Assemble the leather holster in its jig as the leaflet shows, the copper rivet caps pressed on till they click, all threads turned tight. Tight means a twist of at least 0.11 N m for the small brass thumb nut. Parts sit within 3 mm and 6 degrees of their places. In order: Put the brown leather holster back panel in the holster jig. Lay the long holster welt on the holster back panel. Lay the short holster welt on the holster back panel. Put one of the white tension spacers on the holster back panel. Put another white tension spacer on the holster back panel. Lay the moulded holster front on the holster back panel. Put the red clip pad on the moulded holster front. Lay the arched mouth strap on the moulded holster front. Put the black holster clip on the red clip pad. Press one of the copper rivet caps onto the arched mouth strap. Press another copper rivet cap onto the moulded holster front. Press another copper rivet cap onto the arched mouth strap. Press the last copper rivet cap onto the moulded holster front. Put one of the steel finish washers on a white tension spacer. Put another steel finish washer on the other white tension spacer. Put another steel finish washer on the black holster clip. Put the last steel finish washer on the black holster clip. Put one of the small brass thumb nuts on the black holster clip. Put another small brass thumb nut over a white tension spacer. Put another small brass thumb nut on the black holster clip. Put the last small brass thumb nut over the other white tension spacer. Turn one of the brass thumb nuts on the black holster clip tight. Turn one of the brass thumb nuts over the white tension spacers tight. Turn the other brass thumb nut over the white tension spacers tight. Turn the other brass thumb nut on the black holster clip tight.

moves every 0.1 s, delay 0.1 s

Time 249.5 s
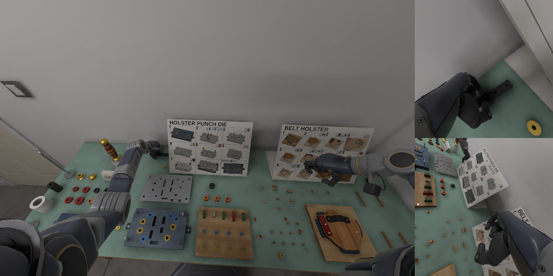C548 R602639323500600500432500574020t517522607i517571608m506543574r491540566l479539559e625578229 L423694390500600500495500400007t518470606i518439607m507456568r490459560l479460555e428624289 E503548

L500468499
L500469499e493499498
L499477499
L499489499
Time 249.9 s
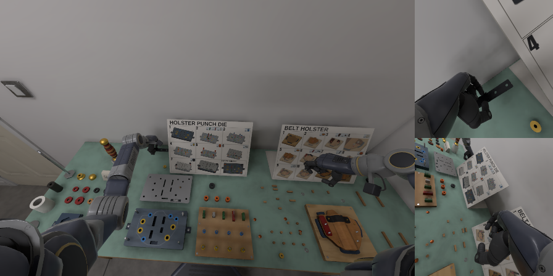C548 R602639323500600500432500574020t517522607i517571608m506543574r491540566l479539559e625578230 L423682390500600500495500400007t518470606i518439607m507456568r490459560l479460555e426625286 E503548

hold
hold
L491499488500501499500
L480499476
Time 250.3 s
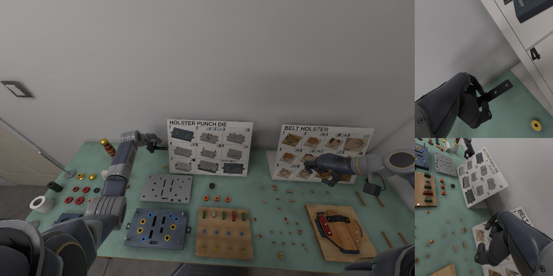C548 R602639323500600500432500574020t517522607i517571608m506543574r491540566l479539559e625578230 L423679390500600500495500400007t518470606i518439607m507456568r490459560l479460555e426625286 E503548

L472500466500501499500
L469500462500501499500
L473500467
L481500476500501499500
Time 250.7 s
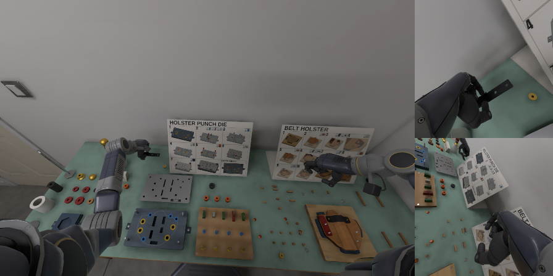C548 R602639323500600500432500574020t517522607i517571608m506543574r491540566l479539559e625578230 L412679376501600500493500400007t518470606i518439607m507456568r490459560l479460555e424631275 E503548

L490500487t501497499i501504499
hold
hold
hold
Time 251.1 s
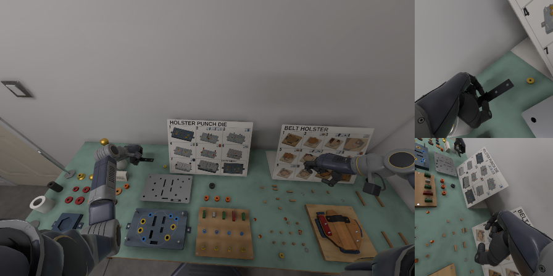C548 R602639324500600500432500574020t517522607i517571608m506543574r491540566l479539559e625578230 L407679370502600500493501400006t518469606i518439608m507456568r490459560l479460555e424632270 E503548

hold
hold
L499499499 B498495500
B495486500
B491476500
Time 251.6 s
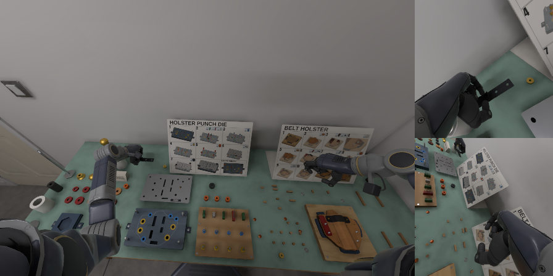C548 R602639323500600500432500574020t517522607i517571608m506543574r491540566l479539559e626578229 L407680370502600500492500400006t519469606i518439608m507456568r490459560l479460555e425632270 E503548

B487468500
B484460499
B482453499
B479447500
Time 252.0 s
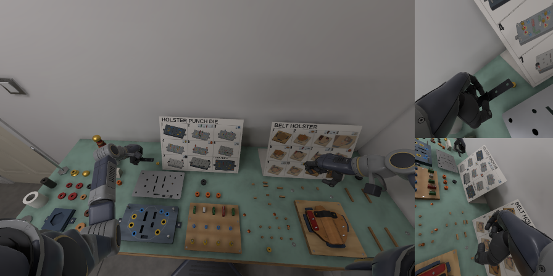C548 R602639323500600500432500574020t517522607i517571608m506543574r491540566l479539559e626578229 L407680370502600500493500400006t519469606i518439608m507456568r490459560l479460555e425632270 E503548

B478443500
B477441499
B477440499
B477440499
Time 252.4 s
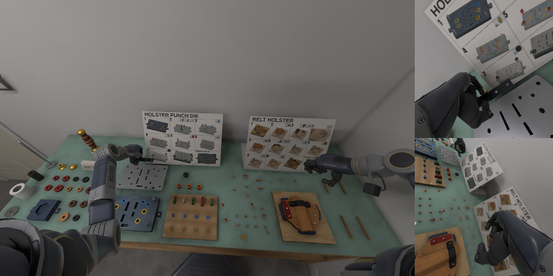C548 R602639323500600500432500574020t517522607i517571608m506543574r491540566l479539559e625578230 L407679370502600500493500400006t519469606i518439608m507456568r490459560l479460555e425632270 E503548

B478442499
B479446500
B481452500
B484459499
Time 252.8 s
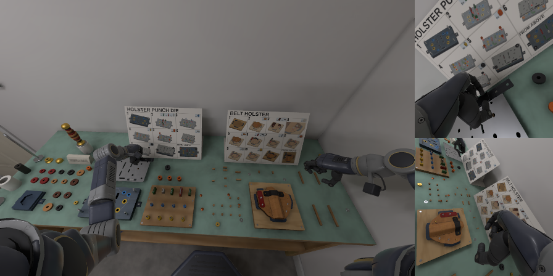C548 R601639324500600500432500574020t517522607i517571608m506543574r491540566l479539559e624578230 L406679370502600500493500400006t519469606i518439608m507456568r490459560l479460555e423632271 E503548

B487466499
B490474500
B493484500
B497493500
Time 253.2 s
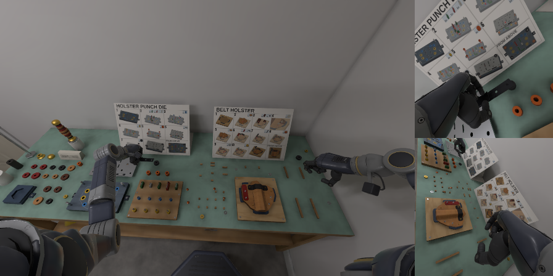C548 R601639324500600500432500574020t517522607i517571608m506543574r491540566l479539559e624578231 L406679370502600500493500400006t519469606i518439608m507456568r490459560l479460555e423632271 E503548

hold
Lt499499499
hold
hold
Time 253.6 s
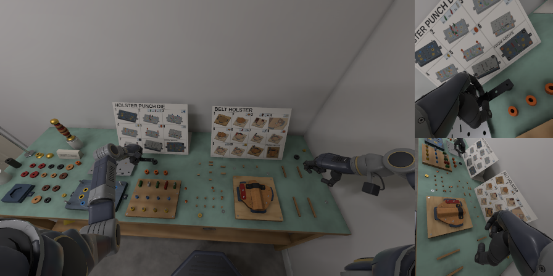C548 R601639324500600500432500574020t517522607i517571608m506543574r491540566l479539559e625578230 L406680370502600500493500400006t519469606i518439608m507456568r490459560l479460555e424632271 E503548

hold
L514498495500505500500
L528499492500510500500
L540500490500515500500
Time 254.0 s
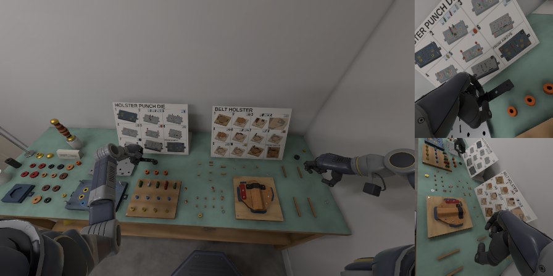C548 R602639323500600500432500574020t517522607i517571608m506543574r491540566l479539559e625578230 L409679369502600500490500401006t518469606i518439608m507456568r490459560l479460555e425633270 E503548

L548500488500518500500
L552500487500518500500
L553499486500516500500
L552499487500516499500
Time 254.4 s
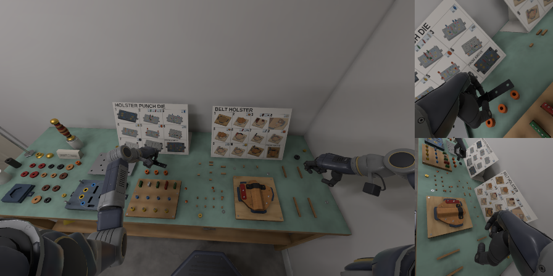C548 R602639323500600500432500574020t517522607i517571608m506543574r491540566l479539559e625578230 L430679365501600500465500406006t518469606i518439608m507456568r490459560l479460555e430635266 E503548

R499499499 L552500487500517499500
L552500487500517500500
L551500487500517500500
L551499487500517499500
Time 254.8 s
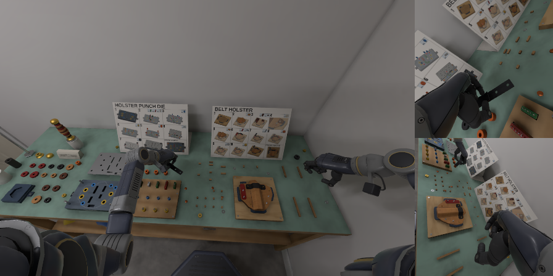C548 R601639324500600500432500574020t517522607i517571608m506543574r491540566l479539559e625578230 L453679359501600499443500418006t518469606i518439608m507456568r490459560l479460555e434637263 E503548

L552499487500517499500
L552499488500517500500
L552499488500517500500e499496516
L551500487500517499500
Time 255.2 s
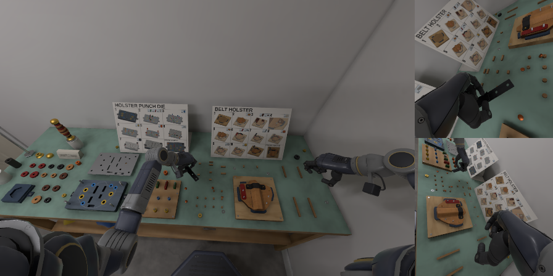C548 R601639324500600500432500574020t517522607i517571608m506543574r491540566l479539559e625578230 L477679354500600499423500436006t518469606i518439608m507456568r490459560l479460555e436636266 E503548

L551500487500517499500
L552499487500517499500
L551499488500517500500
L551499488500516500500
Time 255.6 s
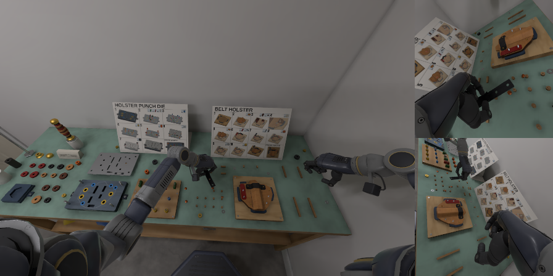C548 R601639324500600500432500574020t517522607i517571608m506543574r491540566l479539559e625578230 L501679349500600498409500459006t518469606i518439608m507456568r490459560l479460555e437634275 E503548

L552499487500516499500
L552499487500517499500
L550499488500517499500
L547500488500516499500
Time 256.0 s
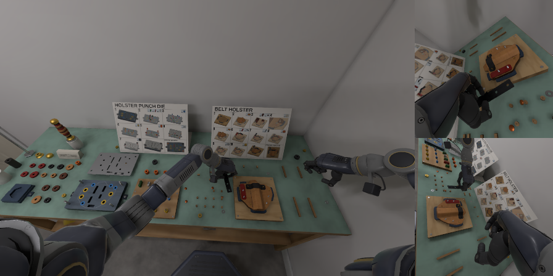C548 R601639324500600500432500574020t517522607i517571608m506543574r491540566l479539559e624578230 L524680343499600498401499484006t518469606i518439608m507456568r490459560l479460555e445628287 E503548

L541502489500514499500
L527508493501509499500
L513514496501504499500
L503510498
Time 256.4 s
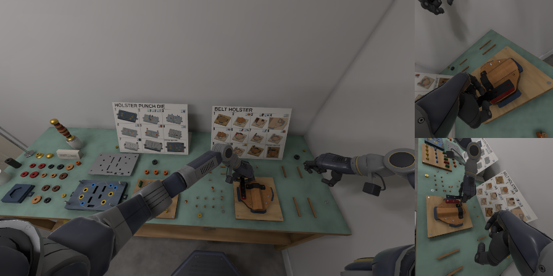C548 R601639323500600500432500574020t517522607i517571608m506543574r491540566l479539559e624578230 L542682339499600498400499505006t518469606i518439608m507456568r490459560l479460555e458621295 E503548

L499502499
hold
hold
hold
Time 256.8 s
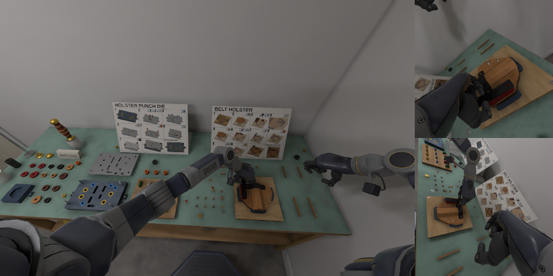C548 R601639323500600500432500574020t517522607i517571608m506543574r491540566l479539559e624578230 L543684339500600498400500506006t518469606i518439608m507456568r490459560l479460555e460621295 E503548

L498500501500499500500
L497500501500497500500
L497499501
hold
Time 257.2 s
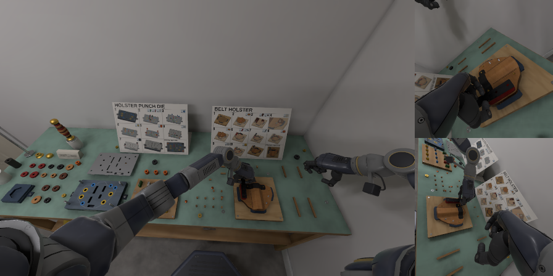C548 R601639323500600500432500574020t517522607i517571608m506543574r491540566l479539559e624578230 L543685340500600498400500503006t518469606i518439608m507456568r490459560l479460555e459621295 E503548

hold
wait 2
L498499498502499500500
L498498498504498500500
L498499498
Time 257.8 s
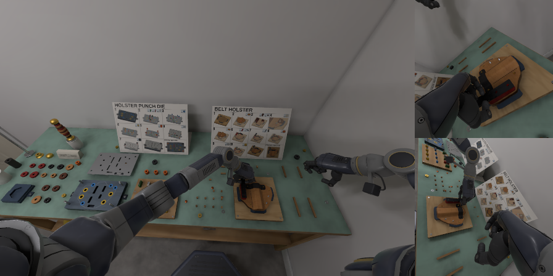C548 R601639323500600500432500574020t517522607i517571608m506543574r491540566l479539559e624578230 L542684340499600500400499502006t518469606i518439608m507456568r490459560l479460555e458622294 E503548

L499500499
L499501499
L499501499501500499500
L499502499
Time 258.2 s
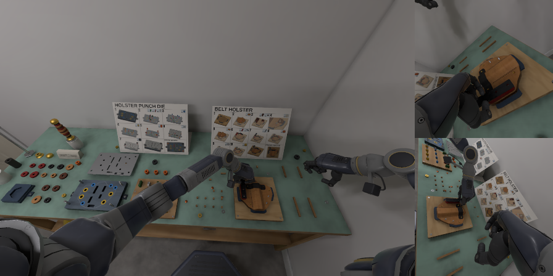C548 R601639323500600500432500574020t517522607i517571608m506543574r491540566l479539559e624578230 L542685340499600502400499501006t518469606i518439608m507456568r490459560l479460555e458623293 E503548

L499503499501500500500
L499504498503500500500
L499504498504500500500
L499505499505500500500
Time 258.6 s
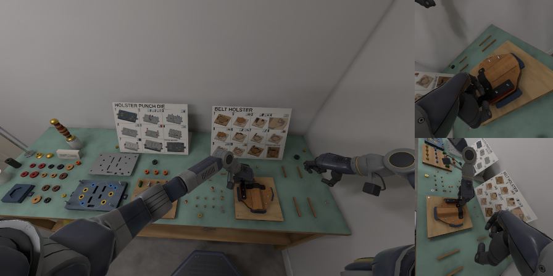C548 R601639323500600500432500574020t517522607i517571608m506543574r491540566l479539559e624578230 L542686340500600504400500501006t518469606i518439608m507456568r490459560l479460555e457624292 E503548

L499504499505500499500
hold
hold
L499500499
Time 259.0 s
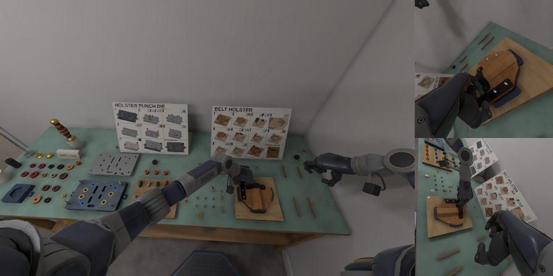C548 R601639324500600500432500574020t517522607i517571608m506543574r491540566l479539559e624578230 L542688340501599510400501501006t518469606i518439608m507456568r490459560l479460555e456625291 E503548

Li501505497
hold
hold
hold
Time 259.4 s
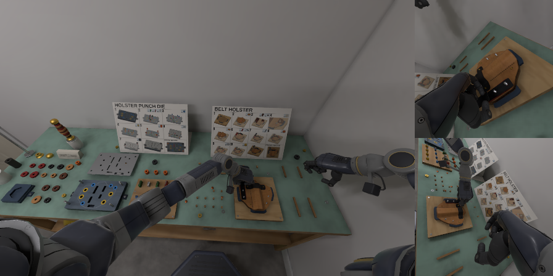C548 R601639324500600500432500574020t517522607i517571608m506543574r491540566l479539559e624578230 L542688340501600510400501501007t518469606i518439608m507456568r490459560l479460555e456625290 E503548

Li500504498
Lt500499500i500501500
Lt500501500i500499500
Lt500503500i500498500
Lt500504501i500496500
Lt500504501
Lt500501500i500497500m500500501r500500501l500500501
Li499498500m500500504r500500502l500500502
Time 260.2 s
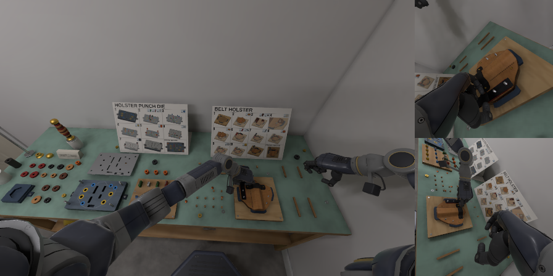C548 R601639323500600500432500574020t517522607i517571608m506543574r491540566l479539559e624578230 L542689340501599510400500501012t518473607i518435608m507456568r490459560l479460555e456625290 E503548

Lt499499499m500500505
Lr500500502l500500502
L499498499m499500502r500500502
L499493499r500500502l500500502e498496505
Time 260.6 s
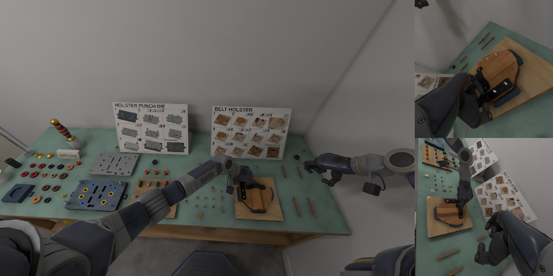C548 R601639324500600500432500574020t517522607i517571608m506543574r491540566l479539559e624578230 L542688340501599510400501501013t517473606i517433608m507456573r490459562l478460557e456625290 E503548

L498488499499500500500t500499500i500501500m500500501r500500503l501501502e497496506
L497481500494500501500r500500502
L492478500490498501500
L476483500493489500500
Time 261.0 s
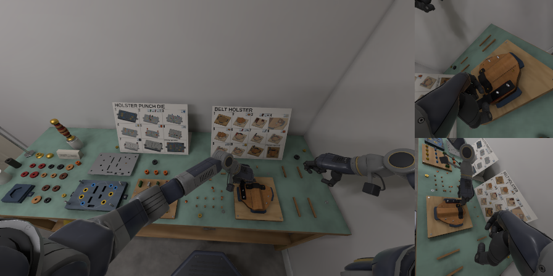C548 R601639324500600500432500574020t517522607i517571608m506543574r491540566l479539559e624578230 L542684340500600506400500501012t517472606i517434608m506456574r490459566l479460559e455624293 E503548

L460493497498480500500
L452498495500475500500
L451499496500475500500
L452500497500476500500
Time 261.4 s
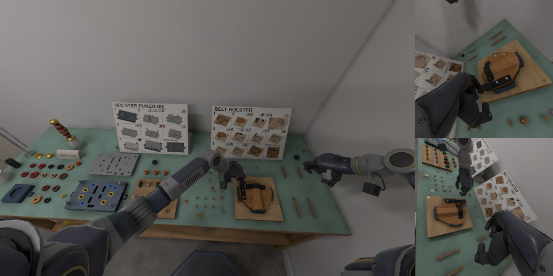C548 R601639323500600500432500574020t517522607i517571608m506543574r491540566l479539559e624578229 L527679339500600500403500475012t517472606i517434608m506456574r490459566l479461559e444631282 E503548

L456501497500477500500
L464502497500482501500
L474501498500488501500
L486500499500493500500
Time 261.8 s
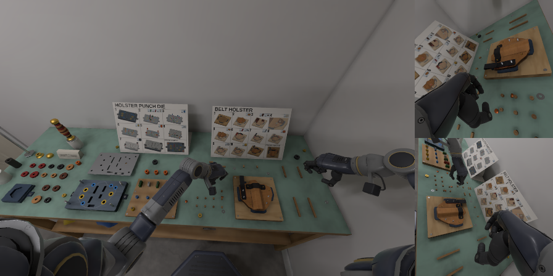C548 R601639324500600500432500574020t517522607i517571608m506543574r491540566l479539559e624578230 L509679338500600500417500445012t517472606i517434608m506456574r490459566l479461559e440638264 E503548

hold
L498500499500500501500
L499500499
hold
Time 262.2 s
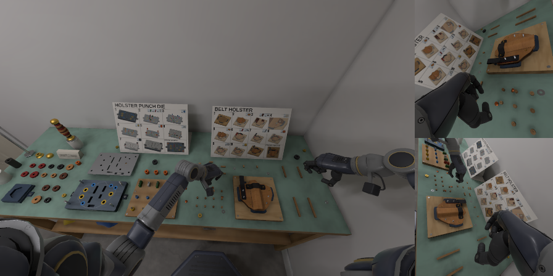C548 R601639324500600500432500574020t517522607i517571608m506543574r491540566l479539559e624578230 L505680338500600500420500440012t517472606i517434608m506456574r490459566l479461559e440638260 E503548

hold
hold
L498511500
L498523500
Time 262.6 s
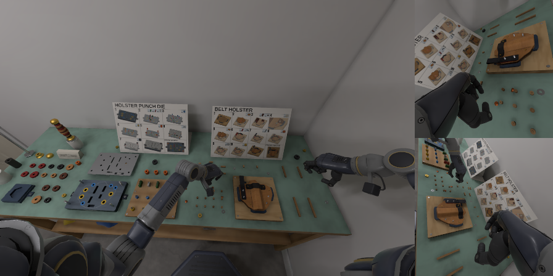C548 R601639324500600500432500574020t517522607i517571608m506543574r491540566l479539559e624578230 L505680338500600500420500440012t517472606i517434608m506456574r490459566l479461559e440638261 E503548

L498528499
L498529500
L499525499
L499519499
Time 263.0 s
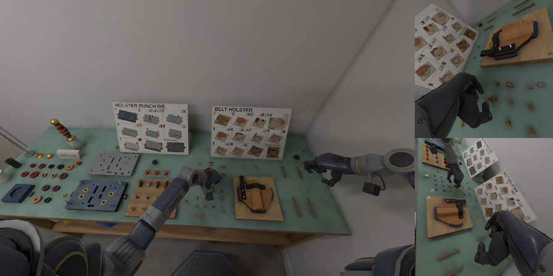C548 R601639324500600500432500574020t517522607i517571608m506543574r491540566l479539559e624578230 L505693338500600500420499440012t517472606i517434608m506456574r490459566l479461559e441638260 E503548

L499512499
L499507499
L499504499
hold
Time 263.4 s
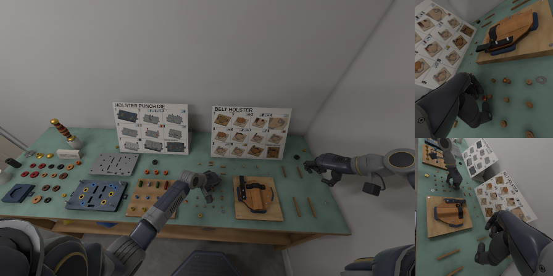C548 R601639324500600500432500574020t517522607i517571608m506543574r491540566l479539559e624578230 L505698339500600500420500440011t517472606i518434608m506456574r490459566l479461559e441638260 E503548

hold
Lt500496500i500504500
hold
Lt500496500i500504501
Li500504501
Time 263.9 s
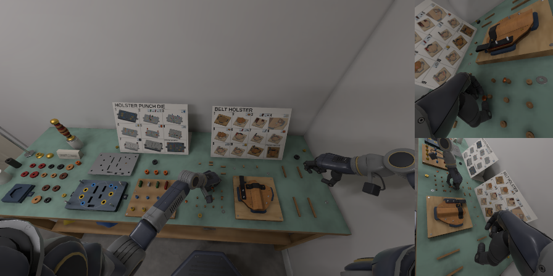C548 R601639324500600500432500574020t517522607i517571608m506543574r491540566l479539559e624578230 L505698339500600500420500440006t517468606i518438607m506456574r490459566l479461559e441638260 E503548

Lt500498500i500504501
Lt500498500i500505500
Lt500497500i500505500
Lt500497500i500505500
Lt500500499i500501499
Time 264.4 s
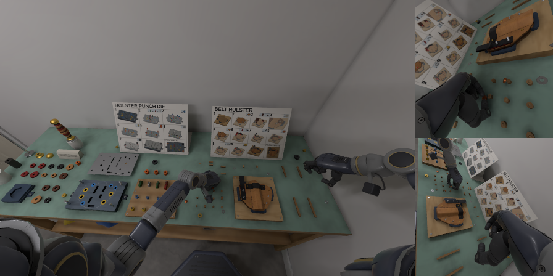C548 R601639324500600500432500574020t517522607i517571608m506543574r491540566l479539559e624578230 L505698339500600500420500440001t517466607i518443608m507456574r490459566l479461559e441638260 E503548

Lt501498498i501503498m500500497r500500497l500500498
hold
Lt501496499i501504499m500500497r500500497l501500497
Lm500500497r500500497
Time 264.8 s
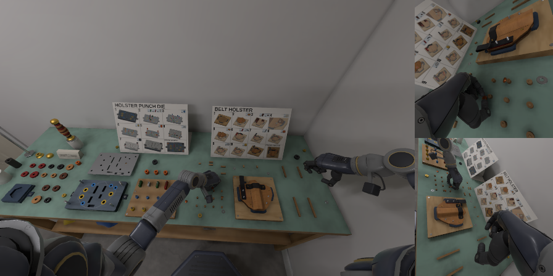C548 R601639324500600500432500574020t517522607i517571608m506543574r491540566l479539559e624578230 L505698339500600500420500440001t518466606i519443607m507456571r490459563l479461557e441638260 E503548

Lm500500497l501499498
L499500498m500500497r500500497l500500498
L499497498
L499493498m500500497r500499498l500500498
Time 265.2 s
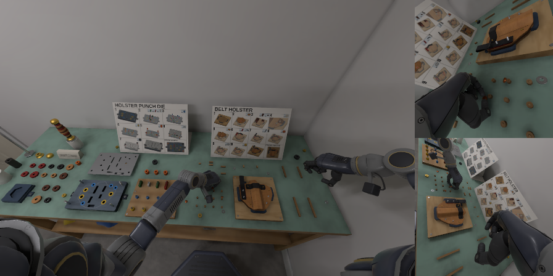C548 R601639324500600500432500574020t517522607i517571608m506543574r491540566l479539559e624578230 L505698339500600500420500440001t518466606i519443608m507456568r490460560l479460555e441638260 E503548

L499490499
L499488499
L499479500t500496498m500499499r500499499l500499499
L499470499
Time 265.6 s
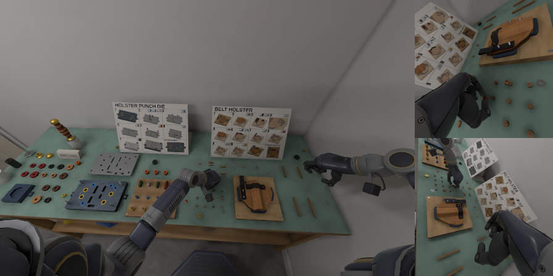C548 R601639324500600500432500574020t517522607i517571608m506543574r491540566l479539559e624578230 L505693338500600500420500440001t518466607i519444608m507456565r490459559l479460553e441639259 E503548

L499467499
L499471499
L499483500
hold
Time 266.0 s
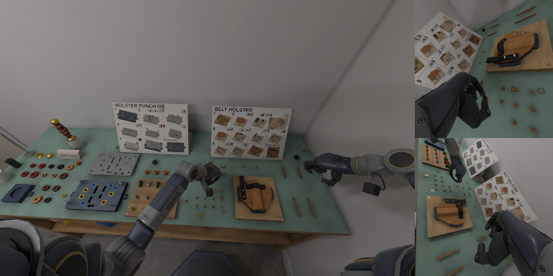C548 R601639324500600500432500574020t517522607i517571608m506543574r491540566l479539559e624578230 L505680338500600500420500440001t517466607i519443608m507455565r490458558l478459553e441638260 E503548

hold
hold
hold
L510499498500495500500
L523499498500489500500
